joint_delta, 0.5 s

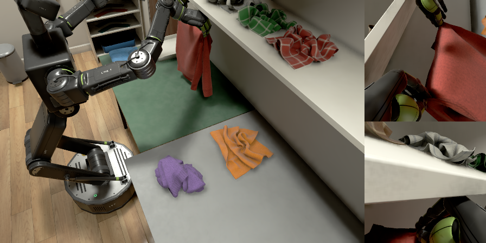R joints 104 18 -77 67 -145 90 -91, 702 -154 1235, 52 0 -86, 63 -67 38, 0, tips 16 38 123, 23 48 125, 4 45 125, -12 47 122, -28 49 110. L joints 107 27 -82 63 93 -52 -24, 689 103 1223, 50 0 -86, -51 81 -30, 0, tips 14 -60 116, 21 -64 125, 3 -67 124, -12 -62 121, -28 -85 110. Torso joints 413. Base. Camera 151 -1047 1803, 28 59 -76, 90 -43 0

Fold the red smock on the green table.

R498492497480491484506500t502520491i496486494m500495496r500500500l500500500 L492471512440508502445500t507482487i499521491m501508497r500500500 B500500500
